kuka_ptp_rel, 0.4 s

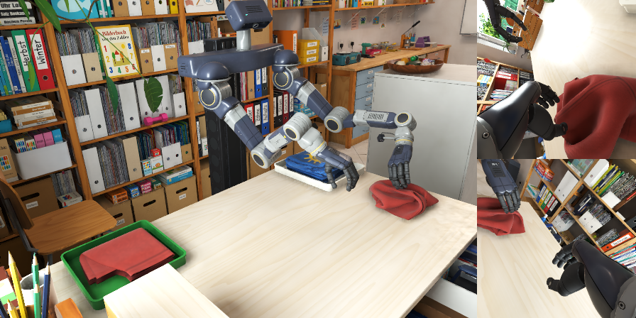R joints -18 47 33 84 4 -89 -38, 618 -152 182, 12 7 -99, 89 44 14, 30, tips 15 24 124, 21 69 125, 4 69 126, -13 70 122, -28 71 109. L joints 16 58 -24 40 59 -77 -104, 678 170 86, 40 -1 -92, 3 100 0, 46, tips 15 -16 124, 21 -77 125, 4 -77 125, -13 -78 122, -28 -80 109. Torso joints 535. Base. Camera 1174 -1084 717, -69 62 -38, 68 73 -5

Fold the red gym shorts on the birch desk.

R: GRIP(29.8)
L: PTP_REL {A1 -0.88, A2 -0.72, A3 0.51, A4 -4.28, A5 0.34, A6 3.00, A7 -3.75}
L: GRIP(45.8)
